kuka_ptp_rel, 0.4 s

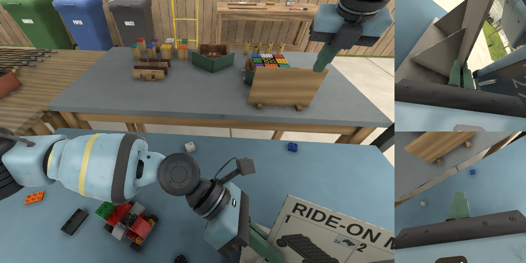R joints 142 53 -92 93 90 -100 -115, 563 -351 1112, 26 -13 -96, -44 -90 0, 0. L joints 109 14 -98 114 132 -33 -30, 238 -145 947, -59 -70 -40, -78 38 49, 3. Torso joints 393. Base. Head -7 46. Camera 199 -10 1298, 69 -8 -72, -12 -99 0

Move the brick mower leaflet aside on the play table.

R: PTP_REL {A1 -0.10, A2 0.16, A3 -0.03, A4 0.13, A5 -0.03, A6 0.10, A7 -0.01}
R: GRIP(0.8)
L: PTP_REL {A1 -3.89, A2 -0.95, A3 -2.99, A4 -1.02, A5 -2.69, A6 1.48, A7 -2.63}
L: GRIP(0.1)
